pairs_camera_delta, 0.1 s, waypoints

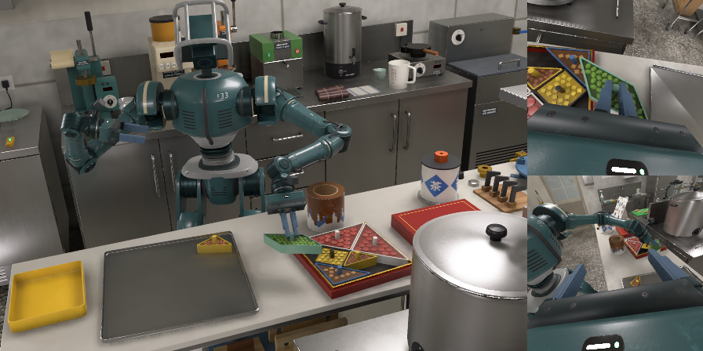R -371 -126 1771, 98 12 16, 11 33 -94, 110. L 81 168 1671, 17 91 -38, -98 12 -14, 13. Base. Camera 1008, -6 -90 -43

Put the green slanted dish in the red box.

R: position x=+0 y=+0 z=+0 | L: position x=+81 y=+0 z=-11 rotation rx=-0.8 ry=-8.8 rz=-4.7 grip=-12 | base forward=+0 left=+0 turn_left=+0.0
